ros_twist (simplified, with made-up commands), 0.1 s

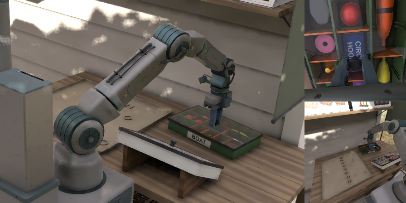R 681 -115 64, 0 0 -100, 99 -14 0, 21. Base. Camera -867 -867 895, 76 51 -41, 58 -81 7

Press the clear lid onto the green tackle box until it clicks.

twist: {linear: {x: 0.000, y: -0.001, z: -0.030}, angular: {x: 0.05, y: -0.01, z: 0.00}}
gripper: {position: 0.050}
cmd_vel: {linear: {x: 0.000, y: 0.000}, angular: {z: 0.00}}
